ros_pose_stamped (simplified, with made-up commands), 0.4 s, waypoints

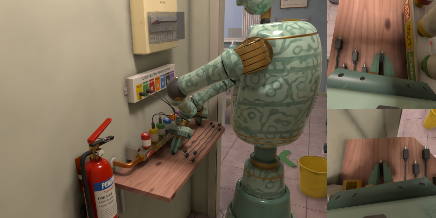R 419 -276 22, 15 -56 -81, -97 -23 -1, 11. L 400 116 18, 11 58 -81, 98 -18 0, 13. Base. Camera -127 1197 615, 45 -84 -31, -89 -46 -4
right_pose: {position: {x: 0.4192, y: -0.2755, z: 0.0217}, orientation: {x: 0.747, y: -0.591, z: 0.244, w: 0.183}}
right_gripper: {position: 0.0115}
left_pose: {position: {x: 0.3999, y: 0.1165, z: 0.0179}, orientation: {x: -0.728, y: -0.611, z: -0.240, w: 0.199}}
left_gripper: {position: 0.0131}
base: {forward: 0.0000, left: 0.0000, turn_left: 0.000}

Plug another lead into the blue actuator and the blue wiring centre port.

right_pose: {position: {x: 0.4167, y: -0.2762, z: 0.0228}, orientation: {x: 0.747, y: -0.589, z: 0.243, w: 0.190}}
right_gripper: {position: 0.0000}
left_pose: {position: {x: 0.3988, y: 0.1158, z: 0.0210}, orientation: {x: -0.729, y: -0.610, z: -0.240, w: 0.199}}
left_gripper: {position: 0.0000}
base: {forward: 0.0001, left: 0.0000, turn_left: 0.000}
